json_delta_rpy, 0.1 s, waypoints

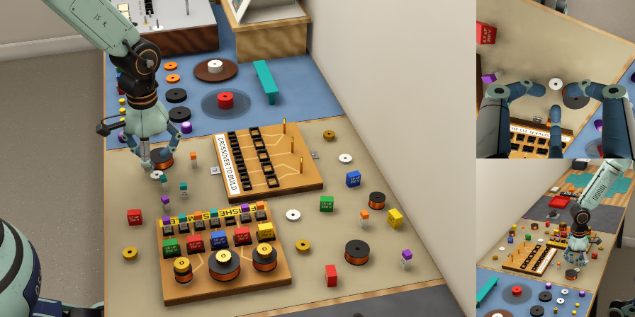R 305 146 48, -1 -1 -100, 23 97 -1, 35, tips 0 -26 133, 22 13 133, -21 13 133. Base. Camera 318 -823 809, 14 77 -63, 98 -21 -5

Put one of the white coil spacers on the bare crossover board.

{"arm": {"position": {"x": 1.0, "y": 1.0, "z": -17.0}, "rotation": {"roll": 0.0, "pitch": 0.0, "yaw": 0.7}, "thumb": {"thumb_x": 0.0, "thumb_y": -0.2, "thumb_z": -0.3}, "index": {"index_x": -0.5, "index_y": 0.3, "index_z": 0.1}, "middle": {"middle_x": -0.2, "middle_y": 0.4, "middle_z": 0.1}}, "base": {"forward": -0.5, "left": 0.0, "turn_left": 0.0}}
